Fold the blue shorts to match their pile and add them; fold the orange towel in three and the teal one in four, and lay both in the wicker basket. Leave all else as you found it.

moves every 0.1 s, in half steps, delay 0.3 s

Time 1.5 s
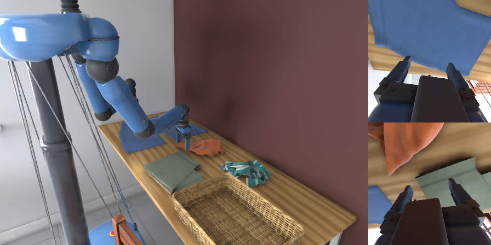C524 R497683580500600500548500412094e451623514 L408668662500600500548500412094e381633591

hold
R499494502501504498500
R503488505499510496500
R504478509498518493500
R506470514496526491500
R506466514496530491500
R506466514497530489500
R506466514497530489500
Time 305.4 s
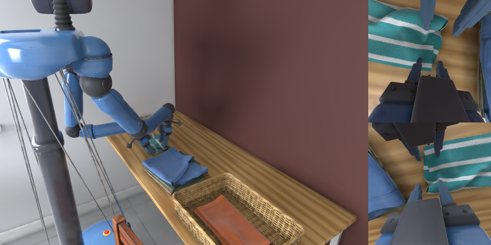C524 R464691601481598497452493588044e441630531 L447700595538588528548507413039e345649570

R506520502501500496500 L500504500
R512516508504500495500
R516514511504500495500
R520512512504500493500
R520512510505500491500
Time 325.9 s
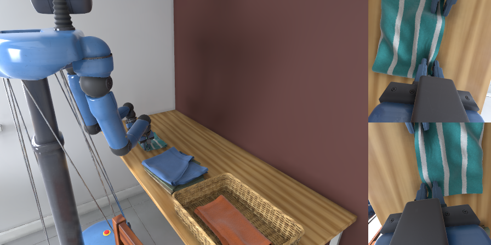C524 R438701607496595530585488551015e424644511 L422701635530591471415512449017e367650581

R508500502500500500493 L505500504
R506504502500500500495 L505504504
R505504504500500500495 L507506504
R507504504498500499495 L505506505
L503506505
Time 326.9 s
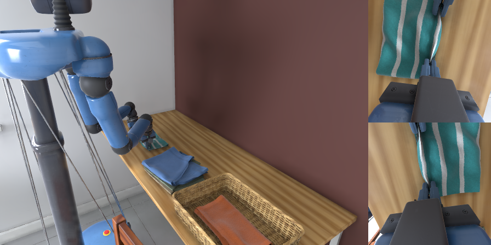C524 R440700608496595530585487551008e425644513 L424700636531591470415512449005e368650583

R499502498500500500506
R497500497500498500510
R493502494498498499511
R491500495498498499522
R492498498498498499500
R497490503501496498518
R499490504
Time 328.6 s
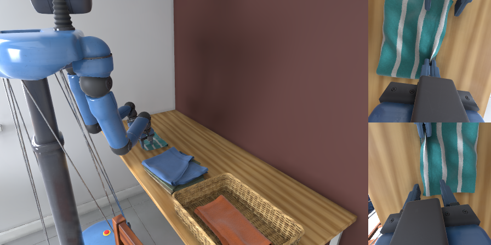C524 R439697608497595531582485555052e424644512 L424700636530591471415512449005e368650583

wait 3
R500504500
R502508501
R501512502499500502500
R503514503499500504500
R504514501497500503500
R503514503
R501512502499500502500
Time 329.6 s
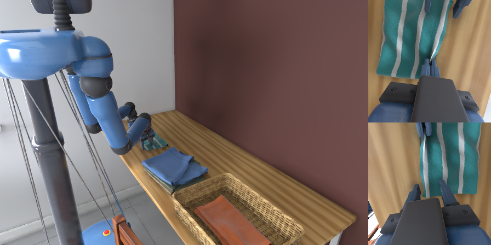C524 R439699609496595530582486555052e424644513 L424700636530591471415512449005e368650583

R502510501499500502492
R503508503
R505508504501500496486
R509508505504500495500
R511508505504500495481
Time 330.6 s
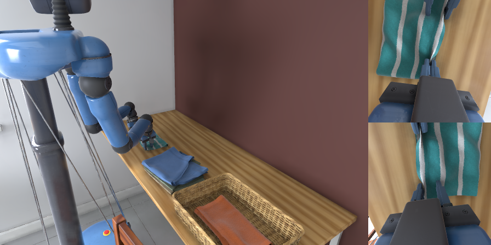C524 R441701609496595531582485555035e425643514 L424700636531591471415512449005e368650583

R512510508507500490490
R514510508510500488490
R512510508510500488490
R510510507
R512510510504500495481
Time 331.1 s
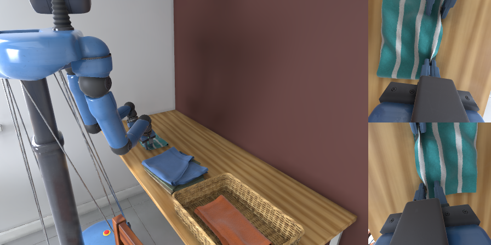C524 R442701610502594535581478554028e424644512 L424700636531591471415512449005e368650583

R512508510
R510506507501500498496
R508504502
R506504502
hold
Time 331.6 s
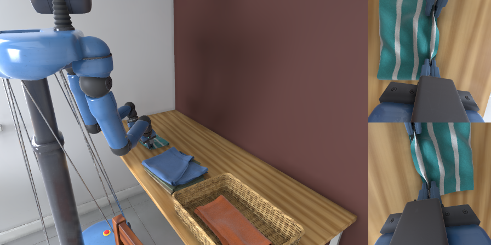C524 R444701612506593537580474554005e424644512 L424700636530591471415512449005e368650583

R504504501
R504504501500500500490
hold
hold
R495502495498502501500 L497502497501500498500
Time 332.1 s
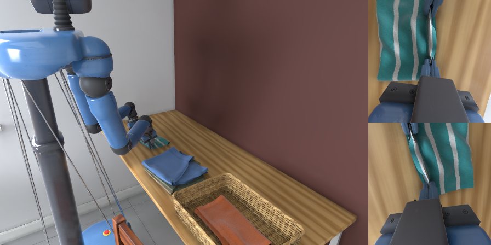C524 R445701612506593537580473554004e424644512 L424700636530591471415512449005e368650583

R489500488 L493500494501502496500
R482498482497504503500 L489498488504504495500
R477496477496506505500 L486496484504504493500
R476494476496506505500 L486496484504504493500
R476494476496506505500 L488496484504504493500
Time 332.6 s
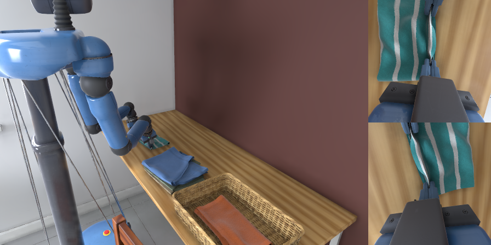C524 R443701610506593536582475552004e423645511 L423700635532590472414515451005e367650580

R476498476499506504500 L488498484
R477500477500506500500 L488498484501502498500
R479500478501506498500 L488498484501504498500
R479498479502506499500 L490500483501504498500
R483498481 L492500485
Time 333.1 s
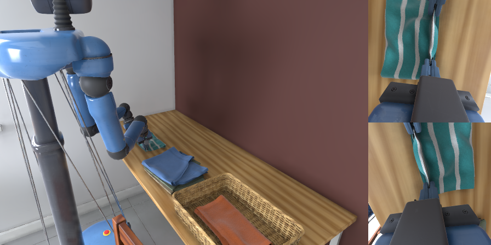C524 R436700603505594534585478548004e421647504 L419699630536589473414521454004e363651574

R489500487500502500510 L493500490501502498505
R493498494500502500505 L495498495
R497496497500502500514 L499496498500500500514
R498496499 L498496499
R496496499500500500519 L498496499500500500524
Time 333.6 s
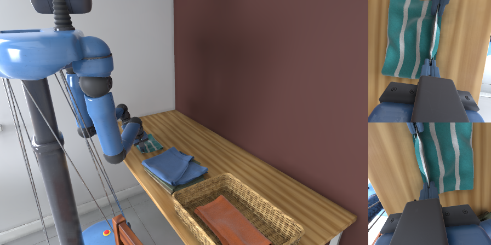C524 R432699599507594535587477545010e419648500 L417699627537589473413523456004e362651571

R496494499 L496494499
R497494497500500500506 L497494497
R493490496 L493488496
R490482493500500500506 L490480493500500500508
R495468495498498501500 L493470496503498503500
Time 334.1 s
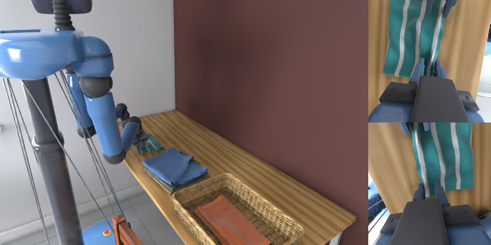C524 R432698599507594535587477544031e419648499 L416698627537589473413523456028e361651570

R504458499498498501505 L503462503507496506505
R519462507498498501500 L518462511509494507500
R534472514496496501500 L529470521510492509500
R543484516493498504500 L537486525509494513500
R545494519490500507500 L540496526504498514500
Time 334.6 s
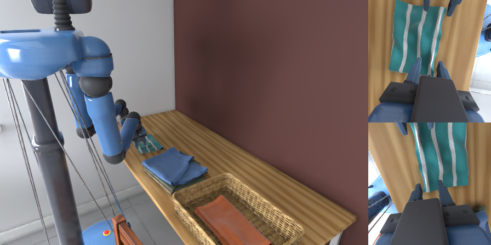C524 R432690598506594533586479546042e419648501 L416689627535591478414522454041e361651570

R545500519490500507500 L543500525502500515500
R544500521490500507503 L541500524502498515503
R545500519490502507500 L541500524502498513500
R545498519492502506504 L541500524502500513504
R542500520492500506500 L541500524502500513500
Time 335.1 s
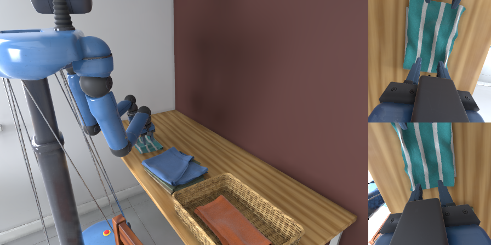C524 R444688604500597525587488548042e425644512 L428688634522596484413512452041e369650581

R540500520492500506500 L541500524501498511500
R535500516493500504500 L532500519502498509500
R523498513495500503500 L521498514502500507500
R511498505 L510498507
hold
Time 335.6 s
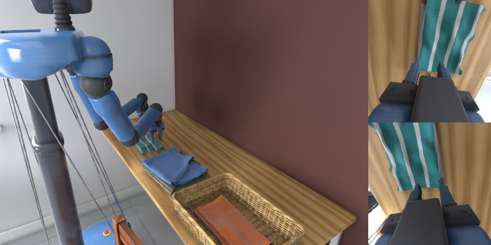C524 R456688609494598517587497548046e433637524 L438688640511598485413503452045e380647591

hold
hold
hold
hold
hold
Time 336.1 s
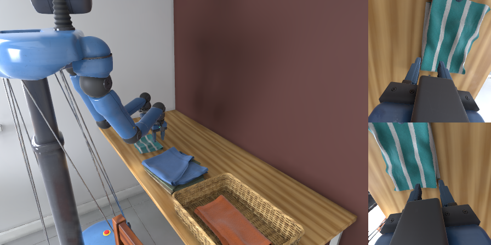C524 R457688610493598516588498548046e434636525 L440688641510599486412502452045e381646592

L500500500
hold
hold
R503504505499500502500 L501504502
R505508512497498503500 L505508505498498501500
R507512519497498503500 L509514507496496505500
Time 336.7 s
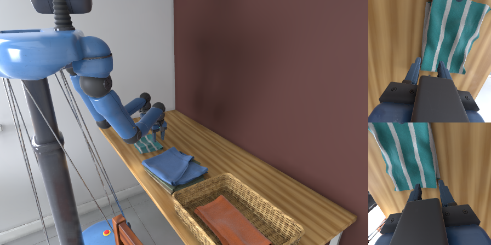C524 R457688610493598516588498548046e434636525 L440688641510599486412502452045e381646592

R509518521496496505503 L509520507496496505500
R507522519498496506500 L509522507496496505500
R506524516498496506500 L507524504496496507500
R503528511496496507500 L506526502498496508500
R502528507496498505500 L504528501498496506500
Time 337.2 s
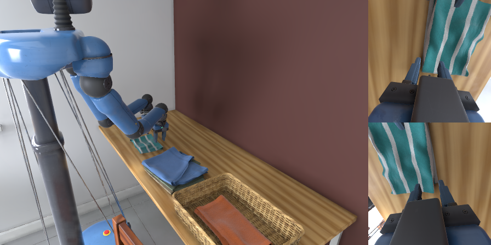C524 R459692614489598513586503551046e437631532 L442692643506598483414497449045e384645595

R501530504497498503500 L500530500497498503500
R499528504499498504500 L500530500498500501500
R498524501499500502500 L500524500499500502500
R498516499 L500516500
R499508498 L500508500
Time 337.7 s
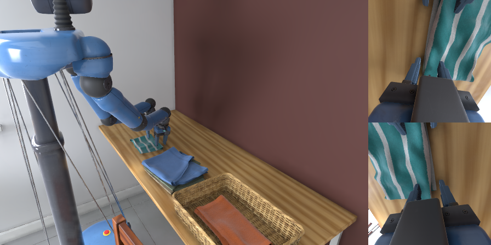C524 R459701616483598510584509553049e440624538 L443701644502598480415491447045e386644597

R499508498499500502500
hold
L498506499498500501500
hold
R499508498498500501494 L498508499498500501495
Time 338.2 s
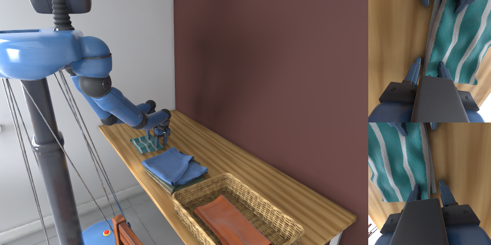C524 R459702617483598510585509553048e441623539 L443702644502598481415492447045e387643597

R497508497 L496506499
R495508496499500502489 L494506498499500504490
R493508494499500504500 L493506496
R490506493497500503494 L491506493497500503493
R490506493497500503500 L490506493
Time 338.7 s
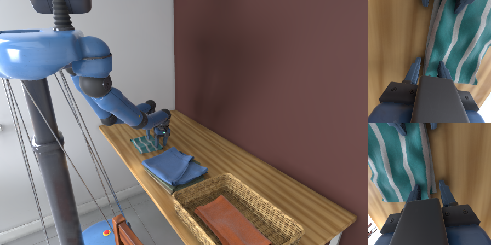C524 R459702617484598511585508553038e441623539 L443702644502598481415491448038e387644597

R490506493497500503493 L490504493496500505492
R490506493496500505500 L490504493
R493506494497500503494 L493504496497500503495
R493504494 L493504496497500503500
R493504494499500502494 L491504495497500503492
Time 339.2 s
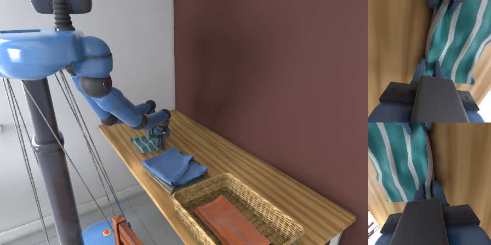C524 R458702616481598509584511552026e441623539 L441702643500598480415489448024e386644597

R493504494 L491502495
R493504494499500502492 L491502495499500502496
R491504493 L493502496
R491504493498500499494 L493502496500500500495
R491502493498500499494 L493502496
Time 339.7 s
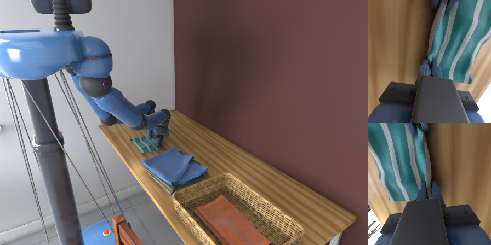C524 R456702615480598508584513552012e440624538 L440702642498598479416487448007e386644597

R493502494500500500494 L493502496
hold
hold
hold
hold
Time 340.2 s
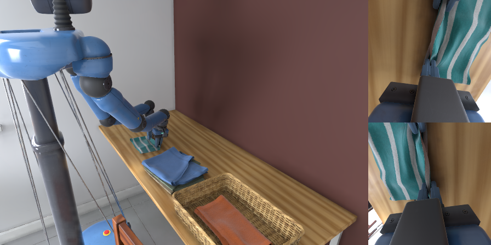C524 R455701614480598508584513552011e439626537 L439702641498598479416487448003e385645596

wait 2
R497494497501500498500 L498492499501500498500
R497484497504500495500 L496480499504500495500
R495472496504502493500 L495468496504500493500
R493462494505502491500 L493462494505502491500
R493458494508500488500 L493458496508502488500
R491458493508500486500 L491458493508500486500
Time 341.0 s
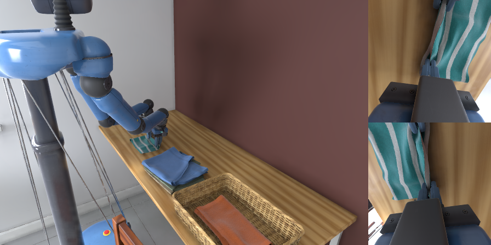C524 R455698614483598510585509552010e437630533 L438698641502598480415491448003e383646594

R490458493508500486500 L490458493508500486500
R490458493509500484500 L490460493508500486500
R493460494509500484500 L493460494509500484500
R495460495508500486500 L497458495511500484500
R499456498510500486500 L499458498510500486500
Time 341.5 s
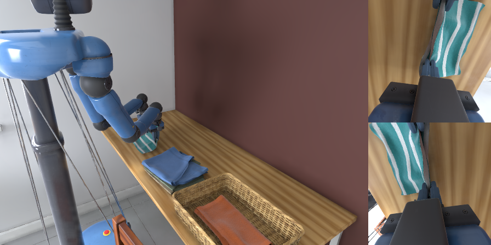C524 R452686612497598518585493552010e431637525 L435686639514598488415506448003e376648588

R502456499511500484500 L502456499508500486500
R504456499508500486500 L504456499508500486500
R505456497506500485500 L504456499508500486500
R507456498508498486500 L506456500508500486500
R507456498508498486500 L507456498508500486500
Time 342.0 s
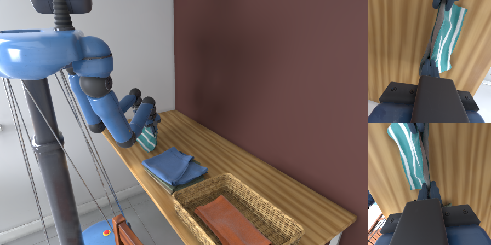C524 R452674611511596527583477550010e427640521 L436674638528596497417523449003e372649584

R507456498508500488500 L507456496508500488500
R509456498507500490500 L509456496507500490500
R515458498505500489500 L515456498507500490500
R519460499505500491500 L519458499505500489500
R515468500504500493500 L516468501504502493500
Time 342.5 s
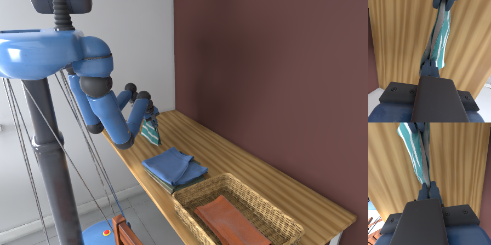C524 R454662611522591534579463548010e426641519 L438662638540592504421537451003e371650582

R511476499504500495500 L512478501504500495500
R506488500 L506488500501500496500
hold
hold
hold
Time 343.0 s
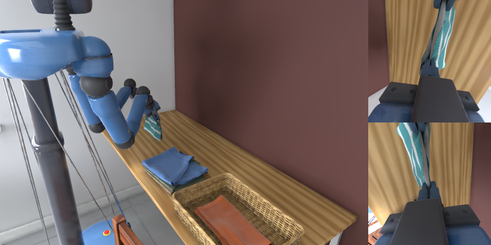C524 R458654610527589537577457547010e426640520 L441654637546589507423544453002e373649584

hold
hold
hold
hold
hold
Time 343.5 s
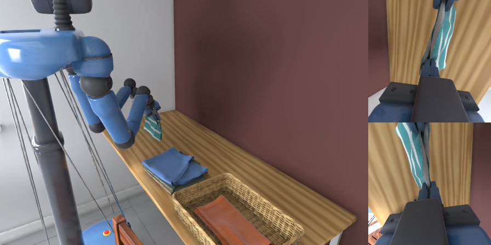C524 R458654610527589537577457547010e426640520 L441654638546589507423544453002e373649584

hold
hold
hold
hold
hold
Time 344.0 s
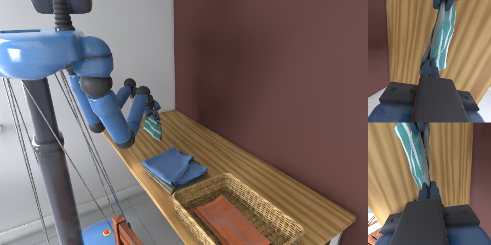C524 R458654610527589537577457547010e426640520 L441654638546589507423544453002e373649584

hold
hold
hold
hold
hold
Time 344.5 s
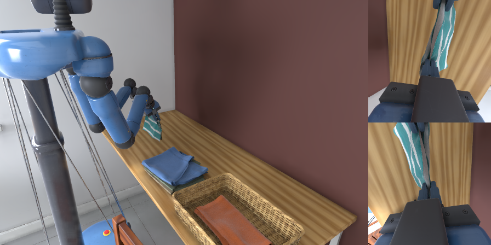C524 R458654610527589537577457547010e426640520 L441654638546589507423544453002e373649584

hold
hold
hold
hold
hold
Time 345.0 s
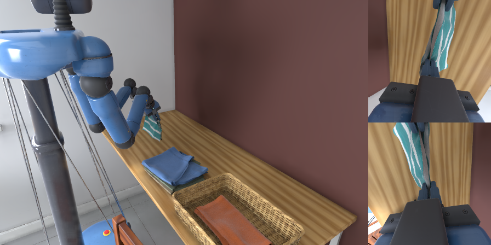C524 R458654610527589537577457547010e426640520 L441654638546589507423544453002e373649584

hold
hold
hold
hold
hold
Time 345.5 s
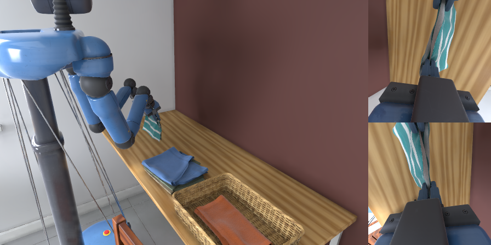C524 R458654610527589537577457547010e426640520 L441654638546589507423544453002e373649584

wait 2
R510490494501500496500 L510490494503500497500
R522478488504500495500 L520478487504498495500
R533468480504498493500 L533468480504498493500
R543462475505498491500 L543462475505498491500
R549462472505498489500 L547460472507498490500
R552464471507498490500 L548464470507498490500
